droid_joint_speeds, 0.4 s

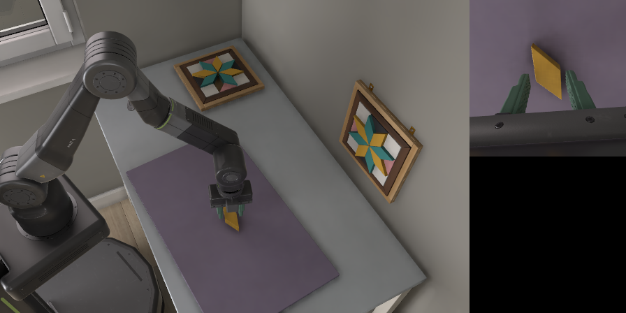R joints 35 47 87 0 46 -91, 436 -347 50, 0 1 -100, 82 -57 0, 46. Torso joints 433. Base. Camera 1 -828 1169, 41 44 -80, 73 -69 0

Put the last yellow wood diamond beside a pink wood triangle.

[-0.01, 0.00, 0.01, 0.00, 0.00, 0.01, 0.59, 0.000, 0.000, 0.000, 0.000]
